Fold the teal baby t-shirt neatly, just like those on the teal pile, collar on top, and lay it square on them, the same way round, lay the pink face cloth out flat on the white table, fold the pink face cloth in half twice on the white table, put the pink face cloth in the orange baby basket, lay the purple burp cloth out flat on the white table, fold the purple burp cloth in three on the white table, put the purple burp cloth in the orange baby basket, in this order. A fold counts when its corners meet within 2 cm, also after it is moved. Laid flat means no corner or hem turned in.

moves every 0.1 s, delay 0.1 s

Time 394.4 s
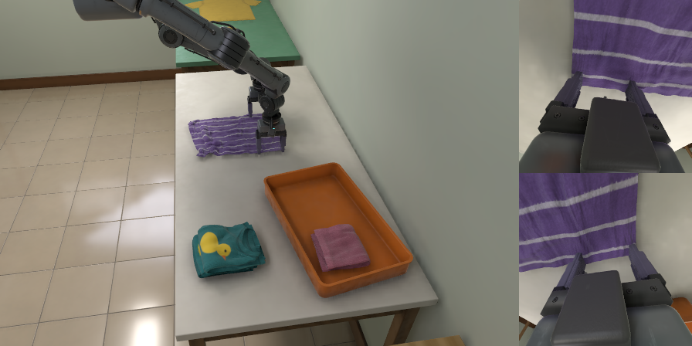C539 R512733570500600501599500516080e479614525 L502733634500600500401500484079e418646644

R500499497 L498499501
R500497498 L498497501
R500496499 L500496500
R500494501 L501495500
R500494501 L500494500
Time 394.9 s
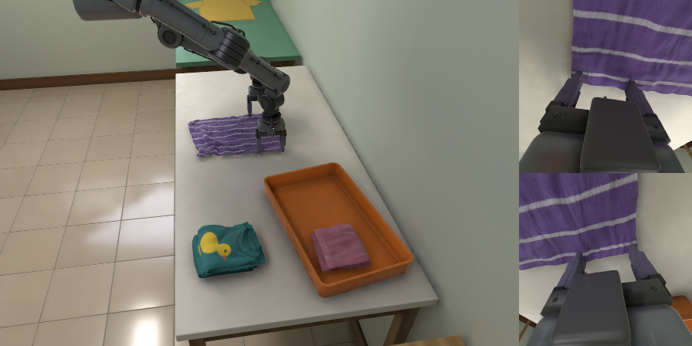C539 R511732569500600500599500516080e480613524 L502732634500600500401500484079e417647644

R499495500 L499494500
R499497499
hold
hold
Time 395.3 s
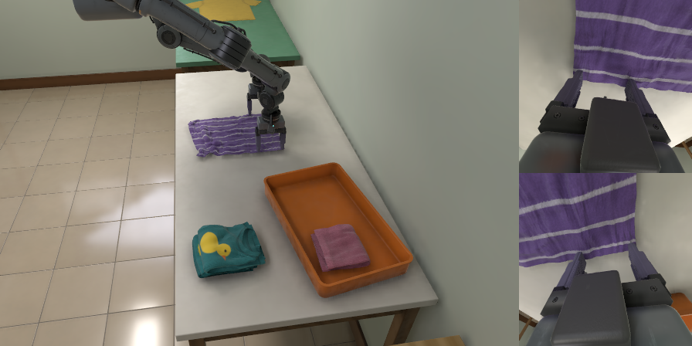C539 R511730569500600500599500516080e480612523 L502730634500600500401500484079e416647644

hold
R500497501500500500460 L500497499500500500460
R499494501500500500460 L499494499500500500460
R499492500500500500460 L499492499500500500460
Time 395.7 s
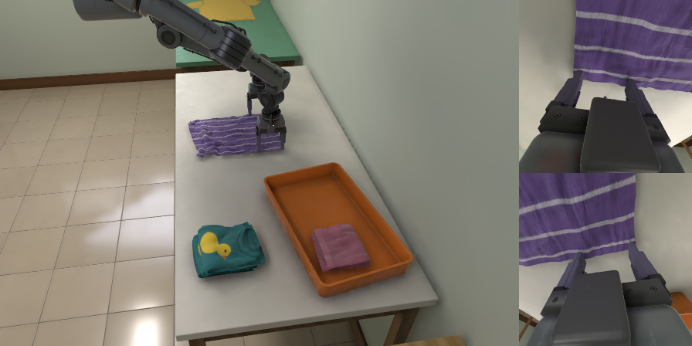C539 R511729570500600500599500516080e480611522 L502729634500600500401500484079e416647644

R498492500 L498492499
R496492500500500500460 L496491498500500500460
R492491499499500500460 L493491497500500500464
R484490499 L484491495
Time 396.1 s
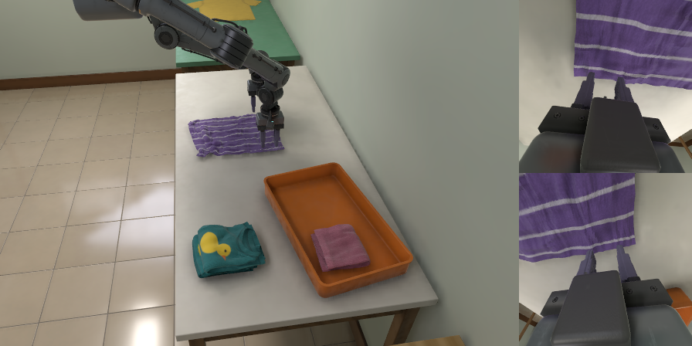C539 R509725569500600500599500516035e482609518 L500725633500600500401500484039e412648644

R477489498e502494483 L475490493
R468489496e500494478 L465490492
R462489495e498497478 L459490490
R457491495e496500479 L454491490
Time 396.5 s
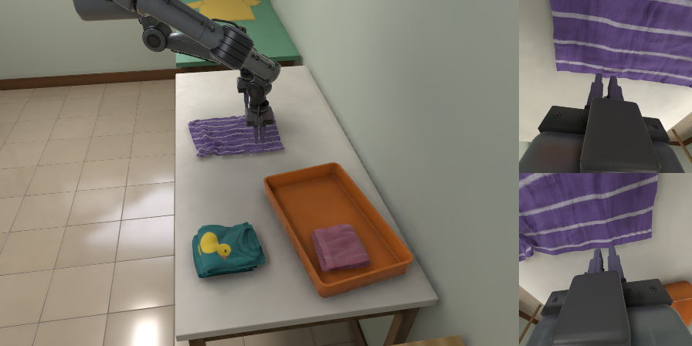C539 R498720568501600500599500516013e482607512 L488720630500600500401500484014e402650644

R455493495e495501481 L452492489
R457496495 L454496490
R460499496 L457499490
R461501497 L458501490
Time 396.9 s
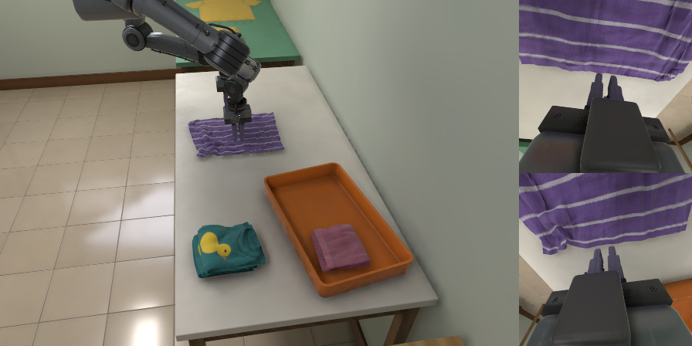C539 R479718566500600500599500516013e480608504 L467718625500600500401500484014e382651648

R459503497 L456503490
R459504497 L456505490
R461505497e493509497 L458505491
R465506497e494508499 L463506492
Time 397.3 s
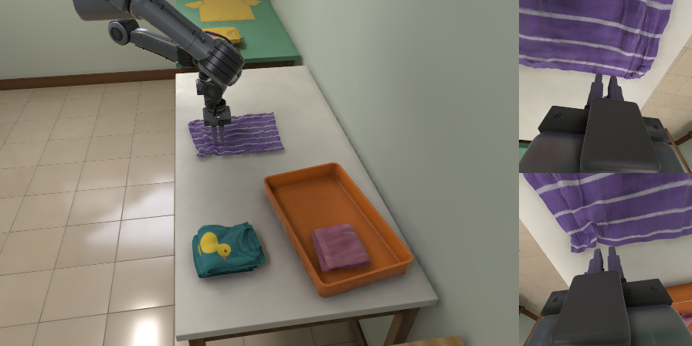C539 R461719565500600500599500516013e476612501 L448719621500600500401500484014e367648654

R471506498 L469506493
R478507498 L476506494
R485507499 L483507496
R491507499 L491508498
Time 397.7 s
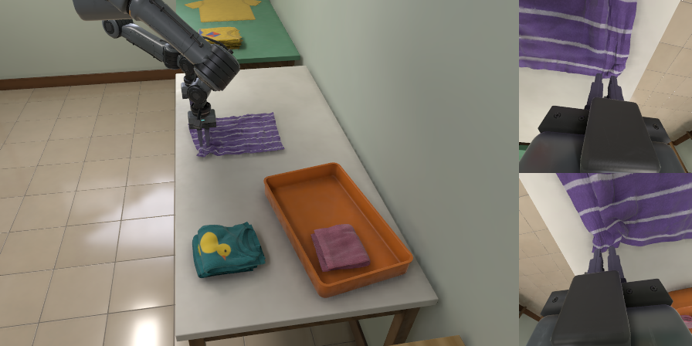C539 R449722564500600500599500516013e473616501 L435722618500600500401500484014e360644662

R496507499 L496508499
R498508499 L498508499
R498509500 L499508499
R498509500 L498509500
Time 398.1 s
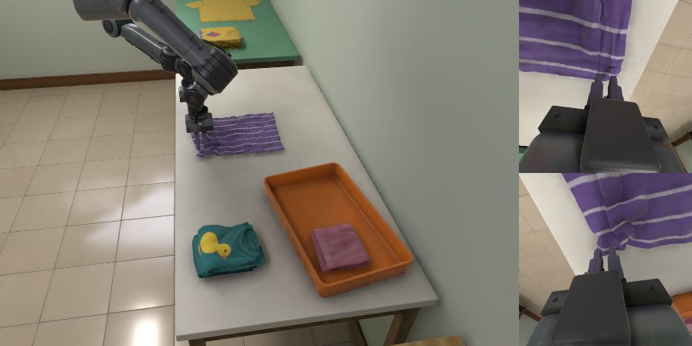C539 R447725563500600499599500516013e471619501 L433725618500600500401500484014e359644663

R499508500 L499509500
R500508500 L499508500e499501495
R499508500 L499507500
R499508500 L499507500
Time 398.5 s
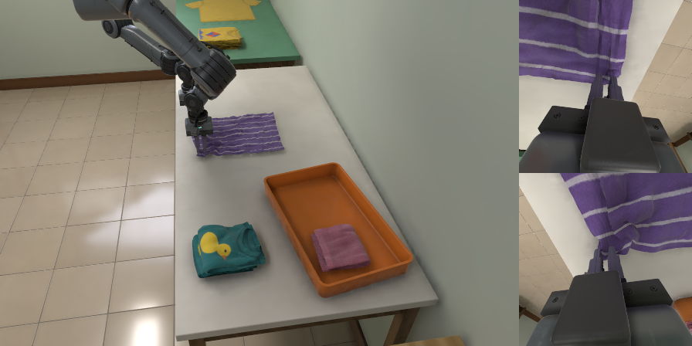C539 R447729564500600500599500516013e470620502 L433729618500600500401500484014e359644662

R499507500 L500507501
R500506500 L500507500
R500506499 L500506499
R500505500 L500505500
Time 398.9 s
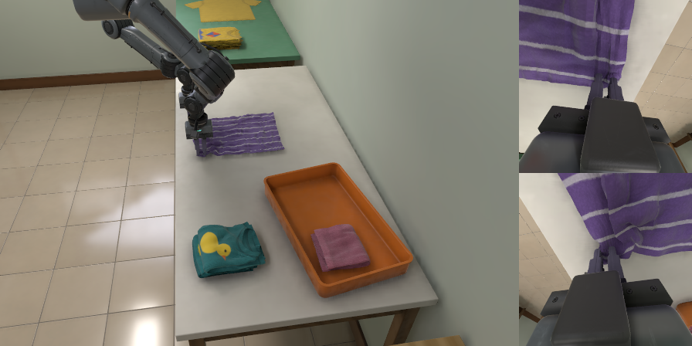C539 R447732563500600500599500516013e469622503 L432732618500600500401500484014e360645661

R500504500 L500504500
R500503500 L500503500
hold
R500501500
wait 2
R499501499
R498501499 L499502501
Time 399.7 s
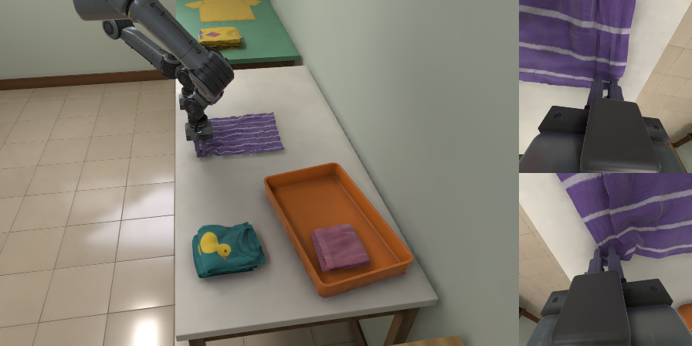C539 R447733563500600500599500516013e469622503 L433733618500600500401500484014e360645660

R497501498 L498502502
R495501497 L497502503
R494501496 L496502504
R493501496 L495502504
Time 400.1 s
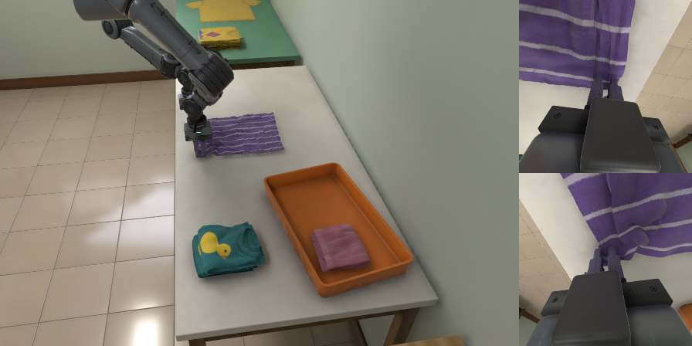C539 R446733563500600500599500516013e469622502 L432733618500600500401500484013e359645660

R491501496e500499498 L495502505
R490501495e500499498 L495502505
R491501495 L494502506
R491501495 L494502506
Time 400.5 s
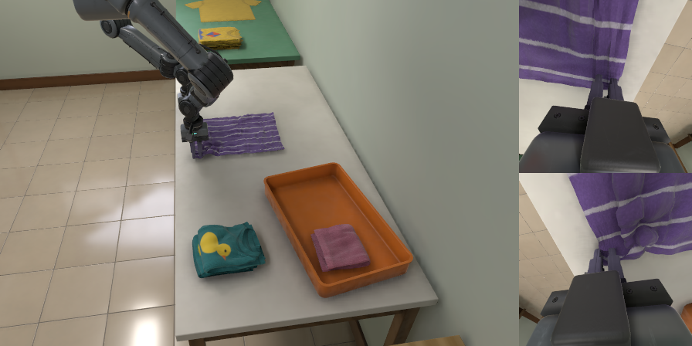C539 R442733561500600500599500516013e468622502 L431733619500600500401500484014e358644661

R491501495500500501500 L495502505
R492501495 L495502505
R493501496 L495502504
R494501497 L496502504
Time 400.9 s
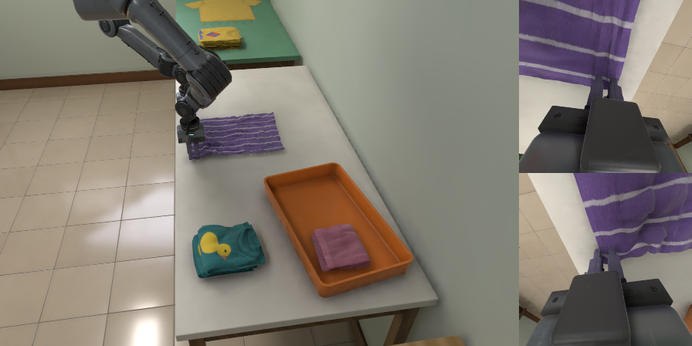C539 R440733559500600500599500516013e467622500 L429733621500600500401500484013e356643661

R496501497 L496502504
R497501497 L497502504
hold
R498501499
